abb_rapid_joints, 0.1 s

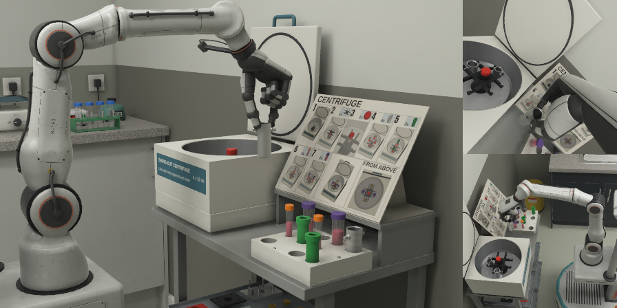R joints 7 -1 89 -11 65 -37, 628 -38 312, 1 -9 -100, 99 14 0, 16, tips 21 41 176, 21 93 178, 10 64 89, -14 60 80, -31 59 72. Torso joints 345. Base. Camera -341 -1316 531, 55 81 -19, 83 -56 0
MoveAbsJ [7.3,-1.4,89.1,-11.3,65.3,-36.8], vmax, fine, tool0;
g_MoveTo 16.5;
Set_thumb [21.1,40.6,176.1];
Set_index [21.2,92.9,177.6];
Set_middle [9.6,63.9,89.2];
Set_ring [-14.0,60.5,79.5];
Set_little [-30.9,59.0,72.4];
Set_torso [344.5];
Set_base [0.0,0.0,0.0];

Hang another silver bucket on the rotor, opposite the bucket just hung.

MoveAbsJ [-1.3,-2.6,89.4,-24.3,66.3,-15.5], vmax, fine, tool0;
g_MoveTo 1.2;
Set_thumb [22.1,51.6,173.4];
Set_index [22.8,82.1,175.0];
Set_middle [9.5,64.0,89.4];
Set_ring [-14.2,60.8,78.9];
Set_little [-30.1,58.7,73.1];
Set_base [-0.2,0.0,0.0];
